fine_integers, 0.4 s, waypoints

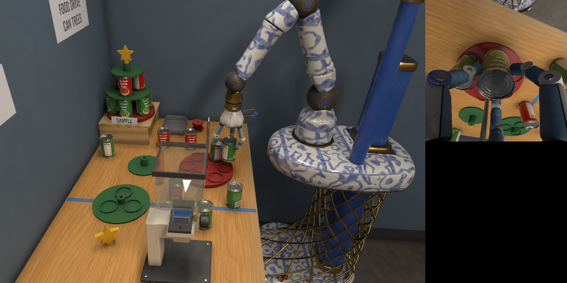R 383 38 135, 0 -1 -100, 19 98 -1, 47, tips 0 -32 146, 27 16 146, -27 16 146. Base. Camera 447 1103 797, 0 -85 -53, -100 -3 5
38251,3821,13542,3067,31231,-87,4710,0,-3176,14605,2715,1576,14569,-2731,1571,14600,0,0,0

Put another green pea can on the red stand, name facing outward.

39228,4551,10388,2862,31260,3,3224,0,-1869,14161,1328,764,14065,-1199,507,13990,-8,18,2
